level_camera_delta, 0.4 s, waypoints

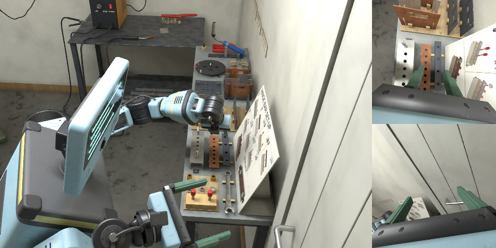R 60 568 449, 92 7 39, 36 29 -89, 110. L 144 880 1079, 20 88 44, 97 -9 -24, 47. Base. Camera 1827, 1 61 79, 100 -1 0

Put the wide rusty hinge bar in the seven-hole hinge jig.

R500500500500500500500 L501527505502482510500 B500500500
